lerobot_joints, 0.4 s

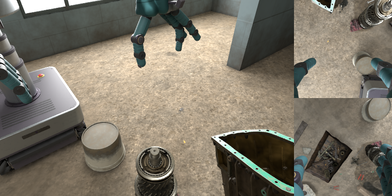R joints -9 78 -9 78 -23 29 -63, 736 -55 722, 0 0 -100, 0 100 0, 202, tips 0 -119 232, 37 116 235, 0 116 235, -37 116 235. L joints 22 72 -20 72 11 20 57, 722 536 676, 13 2 -99, 6 -100 -1, 160, tips 0 97 232, 37 -164 207, 0 -92 235, -37 -164 207. Torso joints 220. Camera 1280 94 1004, -66 43 -61, 57 82 -4
{"right_j1.pos": -8.8, "right_j2.pos": 77.8, "right_j3.pos": -9.2, "right_j4.pos": 77.7, "right_j5.pos": -23.2, "right_j6.pos": 28.9, "right_j7.pos": -62.6, "right_grip.pos": 100, "right_thumb_x.pos": 0.0, "right_thumb_y.pos": -119.0, "right_thumb_z.pos": 232.1, "right_index_x.pos": 36.8, "right_index_y.pos": 116.3, "right_index_z.pos": 234.7, "right_middle_x.pos": 0.0, "right_middle_y.pos": 116.3, "right_middle_z.pos": 234.7, "right_ring_x.pos": -36.8, "right_ring_y.pos": 116.3, "right_ring_z.pos": 234.7, "left_j1.pos": 22.3, "left_j2.pos": 72.3, "left_j3.pos": -19.8, "left_j4.pos": 71.8, "left_j5.pos": 10.5, "left_j6.pos": 20.3, "left_j7.pos": 56.8, "left_grip.pos": 79, "left_thumb_x.pos": 0.0, "left_thumb_y.pos": 96.6, "left_thumb_z.pos": 232.0, "left_index_x.pos": 36.8, "left_index_y.pos": -163.9, "left_index_z.pos": 206.6, "left_middle_x.pos": 0.0, "left_middle_y.pos": -91.6, "left_middle_z.pos": 234.6, "left_ring_x.pos": -36.8, "left_ring_y.pos": -163.9, "left_ring_z.pos": 206.6, "t1.pos": 219.7}

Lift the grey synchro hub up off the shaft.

{"right_j1.pos": -8.8, "right_j2.pos": 77.8, "right_j3.pos": -9.2, "right_j4.pos": 77.7, "right_j5.pos": -23.2, "right_j6.pos": 28.9, "right_j7.pos": -62.6, "right_grip.pos": 100, "right_thumb_x.pos": 0.0, "right_thumb_y.pos": -119.0, "right_thumb_z.pos": 232.1, "right_index_x.pos": 36.8, "right_index_y.pos": 116.3, "right_index_z.pos": 234.7, "right_middle_x.pos": 0.0, "right_middle_y.pos": 116.3, "right_middle_z.pos": 234.7, "right_ring_x.pos": -36.8, "right_ring_y.pos": 116.3, "right_ring_z.pos": 234.7, "left_j1.pos": 16.9, "left_j2.pos": 72.4, "left_j3.pos": -18.1, "left_j4.pos": 74.0, "left_j5.pos": 14.1, "left_j6.pos": 11.2, "left_j7.pos": 60.7, "left_grip.pos": 78, "left_thumb_x.pos": 0.0, "left_thumb_y.pos": 93.9, "left_thumb_z.pos": 232.1, "left_index_x.pos": 36.9, "left_index_y.pos": -164.8, "left_index_z.pos": 206.6, "left_middle_x.pos": 0.0, "left_middle_y.pos": -91.0, "left_middle_z.pos": 234.6, "left_ring_x.pos": -36.9, "left_ring_y.pos": -164.8, "left_ring_z.pos": 206.6, "t1.pos": 219.7}
